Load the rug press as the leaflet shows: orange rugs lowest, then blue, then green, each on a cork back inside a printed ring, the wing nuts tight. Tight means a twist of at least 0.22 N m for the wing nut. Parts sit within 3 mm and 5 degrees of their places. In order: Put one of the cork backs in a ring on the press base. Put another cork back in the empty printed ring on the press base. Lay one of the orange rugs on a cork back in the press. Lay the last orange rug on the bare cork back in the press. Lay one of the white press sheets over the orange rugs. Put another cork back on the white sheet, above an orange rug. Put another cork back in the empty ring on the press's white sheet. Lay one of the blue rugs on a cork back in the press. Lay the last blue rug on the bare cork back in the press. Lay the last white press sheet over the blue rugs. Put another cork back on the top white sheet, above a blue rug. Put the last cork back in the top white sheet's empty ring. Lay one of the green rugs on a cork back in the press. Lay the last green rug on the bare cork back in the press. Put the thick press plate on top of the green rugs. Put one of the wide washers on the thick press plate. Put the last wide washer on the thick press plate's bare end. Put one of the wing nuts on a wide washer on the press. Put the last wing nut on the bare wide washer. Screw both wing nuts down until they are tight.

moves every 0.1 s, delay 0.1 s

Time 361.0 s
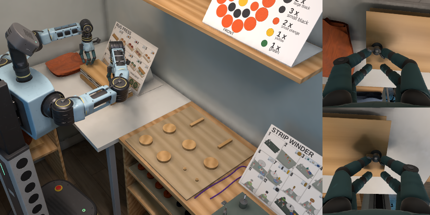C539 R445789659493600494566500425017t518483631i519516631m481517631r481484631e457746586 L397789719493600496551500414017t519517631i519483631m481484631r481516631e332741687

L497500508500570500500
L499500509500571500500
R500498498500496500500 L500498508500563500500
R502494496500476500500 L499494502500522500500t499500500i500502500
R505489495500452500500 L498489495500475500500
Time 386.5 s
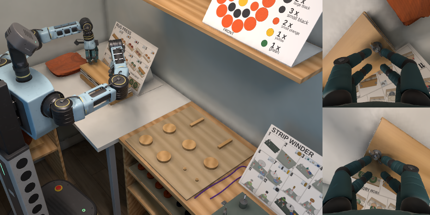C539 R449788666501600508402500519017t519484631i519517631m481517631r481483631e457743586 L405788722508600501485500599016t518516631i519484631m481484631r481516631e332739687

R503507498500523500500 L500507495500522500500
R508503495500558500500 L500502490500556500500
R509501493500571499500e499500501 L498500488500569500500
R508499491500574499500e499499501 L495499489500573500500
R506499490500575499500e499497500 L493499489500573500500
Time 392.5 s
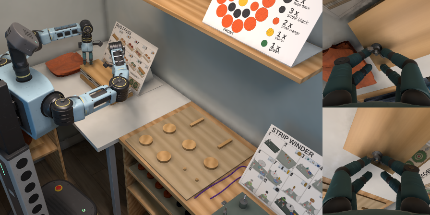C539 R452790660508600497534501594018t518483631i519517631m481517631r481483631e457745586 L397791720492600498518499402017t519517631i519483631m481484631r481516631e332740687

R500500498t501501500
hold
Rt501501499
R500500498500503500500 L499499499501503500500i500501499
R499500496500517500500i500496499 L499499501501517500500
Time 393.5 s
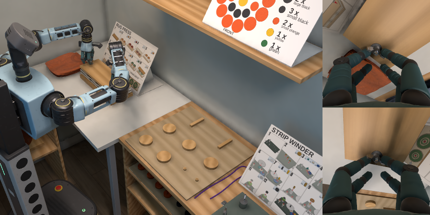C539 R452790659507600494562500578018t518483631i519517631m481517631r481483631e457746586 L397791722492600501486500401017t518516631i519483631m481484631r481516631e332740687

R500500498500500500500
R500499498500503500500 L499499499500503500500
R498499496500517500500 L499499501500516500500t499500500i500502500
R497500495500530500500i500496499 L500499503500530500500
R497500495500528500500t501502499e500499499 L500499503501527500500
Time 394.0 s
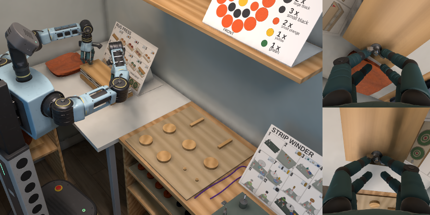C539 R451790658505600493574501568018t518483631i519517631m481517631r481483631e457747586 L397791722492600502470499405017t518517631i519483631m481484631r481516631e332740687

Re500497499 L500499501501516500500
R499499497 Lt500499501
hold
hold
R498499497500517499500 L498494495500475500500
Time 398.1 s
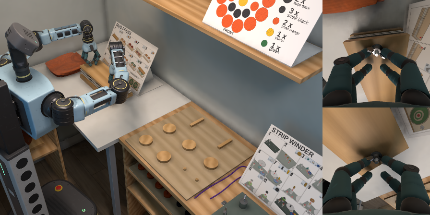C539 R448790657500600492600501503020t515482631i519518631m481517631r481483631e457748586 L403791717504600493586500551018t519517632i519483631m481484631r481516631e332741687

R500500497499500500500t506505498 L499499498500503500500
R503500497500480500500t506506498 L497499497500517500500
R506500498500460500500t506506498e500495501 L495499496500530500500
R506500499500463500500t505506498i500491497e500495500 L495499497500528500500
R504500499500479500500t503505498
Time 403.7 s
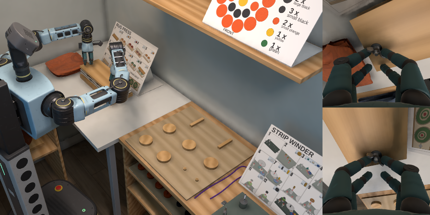C539 R450791657503600492591501542017t519484631i519517631m481517631r481483631e457747586 L397791720492600498524500403018t519517631i519482631m481484631r481516631e332740687

L497499503500528500500i500505499
hold
Li500507498
hold
Lt494495499
Rt500496500i500503500m500503500r500496500 L500500498500501500500t493499499i500503498m500496500r500504500
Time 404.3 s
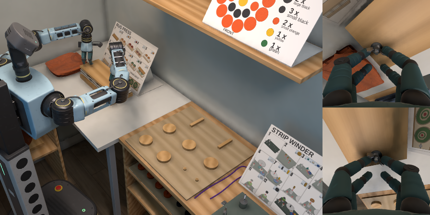C539 R450790657503600492591501542017t519484631i519517631m481517631r481483631e457747586 L396790721492600499504500400020t523518631i519482632m481484631r481516631e332740687

L500500495500480500500
R500498499500498499500t500494500i500506500m500506500r500494500 L501499492500459500500t493500498i500501497m500495500r500505500
R501493500500489500500 L501493491500453500500t494503498i500499498m500496500r500504500
R502486500500480500500t500494500i500506500m500506500r500494500 L501485492500460500500t495505499i500496499m500496500r500505500
R501479500500481500500t500484500i500516500m500516500r500484500 L500478495500475500500t497519499i500482500m500485500r500515500
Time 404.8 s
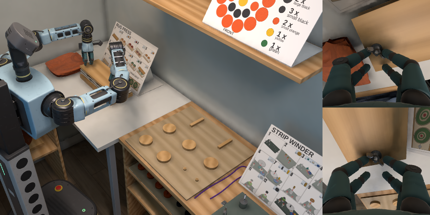C539 R451789658504600492588501548028t519477631i519522631m481522631r481478631e457746586 L397790719493600496546500411021t516520630i519482630m481478631r481522631e332740687

R500475499t500474500i500527500m500527500r500473500e498482502 L500474496t500529500i500471501m500474500r500526500e506495498
R498467496t500467500i500536500m500536500r500464500e499473500 L498467496t503536501i500463501m500465500r500535500e502483497
R495459493t500472501i500533500m500533500r500468500e499465498 L495459493t504531501i500468501m500469500r500530500
R490456486t500483500i500522499m500522499e502463491 L489456487m500477499r500523499
R485458481t500491499e502463489 L484458481i500486499
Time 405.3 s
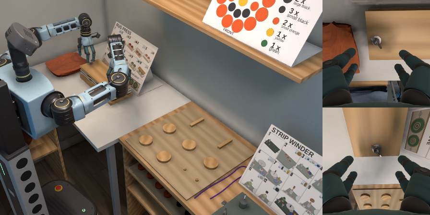C539 R450778657505600493580500560096t519443632i519555632m481555632r481445632e457738586 L397778718493600495560500420094t517557631i519447632m481447632r481553633e332735686

R484467480r500496499e502469488 L483467480i500493499m500494499e483483501
R486477483e501476490 L486477483e486486500
R492487489e500485494 L492487490
hold
L499498497
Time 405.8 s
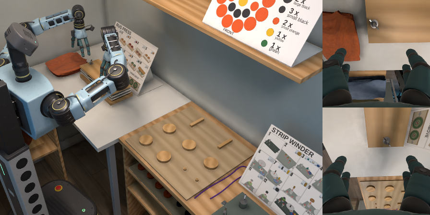C539 R444765650505600493580500560112t519435631i519566631m481566631r481434631e458725581 L391765711494600495559500420112t518566631i519434631m481434631r481566631e325728686

hold
L499499498
hold
hold
hold
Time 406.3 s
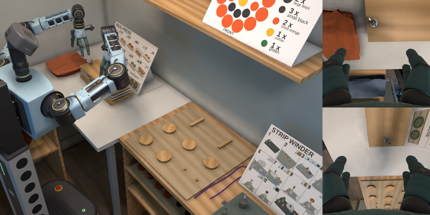C539 R444764650505600493580500560112t519435631i519566631m481566631r481434631e458724581 L390765711493600494559500420112t518566631i519434631m481434631r481566631e325728686

R499500499
hold
hold
hold
hold
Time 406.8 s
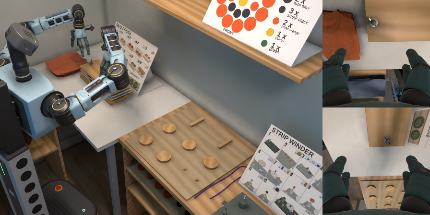C539 R444765650505600493580500560112t519435631i519566631m481566631r481434631e458724581 L391765711493600494559500420112t518566631i519434631m481434631r481566631e325728686

done
